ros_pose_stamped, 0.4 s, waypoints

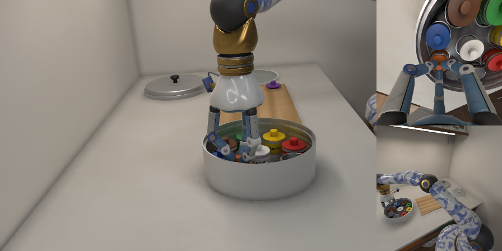R 555 381 68, 2 6 -100, -100 -9 -3, 8, tips 0 -13 147, 10 6 146, -11 6 146. Base. Camera 547 1025 388, 13 -92 -37, -99 -10 -10
pose: {position: {x: 0.5553, y: 0.3813, z: 0.0679}, orientation: {x: -0.738, y: 0.674, z: 0.014, w: 0.031}}
gripper: {position: 0.0083}
thumb: {thumb_x: 0.0000, thumb_y: -0.0126, thumb_z: 0.1467}
index: {index_x: 0.0101, index_y: 0.0057, index_z: 0.1458}
middle: {middle_x: -0.0107, middle_y: 0.0061, middle_z: 0.1465}
base: {forward: 0.0000, left: 0.0000, turn_left: 0.000}

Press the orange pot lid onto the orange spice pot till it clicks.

pose: {position: {x: 0.5553, y: 0.3813, z: 0.0499}, orientation: {x: -0.738, y: 0.674, z: 0.014, w: 0.032}}
gripper: {position: 0.0000}
thumb: {thumb_x: 0.0000, thumb_y: 0.0038, thumb_z: 0.1383}
index: {index_x: -0.0089, index_y: -0.0059, index_z: 0.1328}
middle: {middle_x: 0.0090, middle_y: -0.0068, middle_z: 0.1330}
base: {forward: 0.0000, left: 0.0005, turn_left: 0.000}
